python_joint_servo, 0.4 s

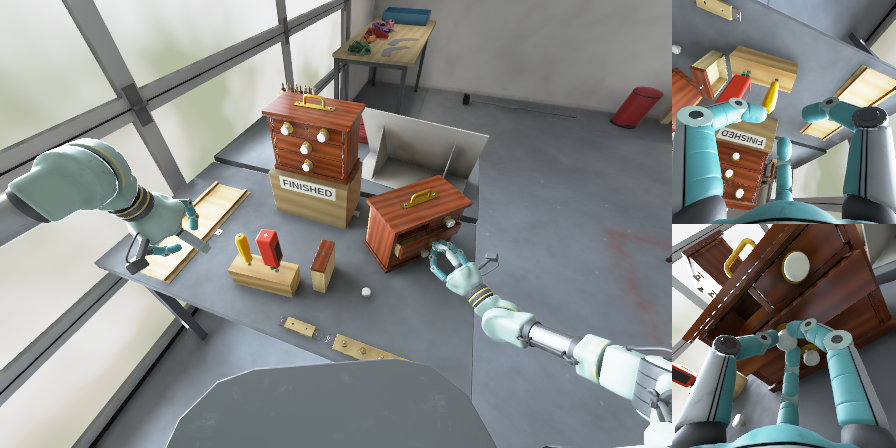R joints 22 52 -65 78 54 45 141, 561 -325 892, 93 37 1, 13 -30 -94, 17, tips 0 -14 144, 20 0 145, -4 15 143. L joints 67 58 -61 119 108 -106 25, 485 270 1066, 28 -14 -95, -40 88 -25, 43, tips 0 30 132, 26 -14 132, -25 -15 132. Torso joints 473. Base. Head -4 47. Camera 104 -5 1509, 68 -5 -73, -7 -100 0
right.servo_j([0.379, 0.910, -1.127, 1.354, 0.944, 0.794, 2.455])
right.gripper.move(0.017)
right.move_thumb(0.000, -0.014, 0.144)
right.move_index(0.020, 0.000, 0.145)
right.move_middle(-0.004, 0.015, 0.143)
left.servo_j([1.171, 1.020, -1.064, 2.080, 1.893, -1.852, 0.443])
left.gripper.move(0.043)
left.move_thumb(0.000, 0.030, 0.132)
left.move_index(0.026, -0.014, 0.132)
left.move_middle(-0.025, -0.015, 0.132)
torso.move(0.473)
base.move(0.000, 0.000, 0.000)
head.move(-0.070, 0.820)

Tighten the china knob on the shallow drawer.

right.servo_j([0.382, 0.911, -1.128, 1.353, 0.948, 0.789, 2.459])
right.gripper.move(0.000)
right.move_thumb(0.000, -0.011, 0.143)
right.move_index(0.014, 0.000, 0.143)
right.move_middle(-0.001, 0.010, 0.141)
left.servo_j([1.172, 1.019, -1.065, 2.079, 1.893, -1.853, 0.443])
head.move(-0.071, 0.820)
